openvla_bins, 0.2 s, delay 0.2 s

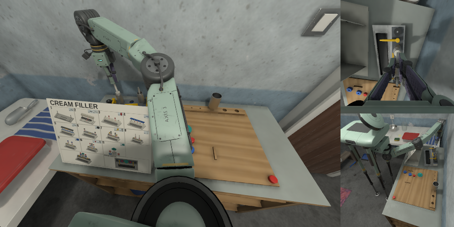R -302 -175 618, 0 68 73, -7 -73 68, 7. Base. Head 11 47. Camera 1341, 0 -68 -73

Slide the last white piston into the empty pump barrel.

128 135 136 128 128 128 16 128 128 128 128 128
